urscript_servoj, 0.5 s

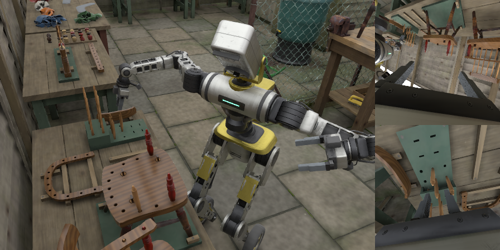R joints 99 135 -102 100 84 -70 -3, 127 -650 204, 22 -13 -97, 52 86 0, 34. L joints 130 122 -94 122 148 -84 -48, 254 328 473, 38 -86 -34, 91 41 0, 110. Torso joints 314. Base. Camera 1049 451 1089, -67 -47 -58, -59 81 3
servoj([1.7225, 2.3623, -1.7875, 1.7494, 1.4603, -1.2229, -0.0558]) # right
rq_move(176) # right
servoj([2.2623, 2.1372, -1.6420, 2.1277, 2.5744, -1.4687, -0.8403]) # left
rq_move(0) # left
set_torso([0.314])
set_base([0.000, 0.000, 0.0000])

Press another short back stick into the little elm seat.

servoj([1.7404, 2.3604, -1.8532, 1.6958, 1.4525, -1.1651, -0.1004]) # right
servoj([2.2631, 2.1363, -1.6410, 2.1276, 2.5747, -1.4690, -0.8395]) # left
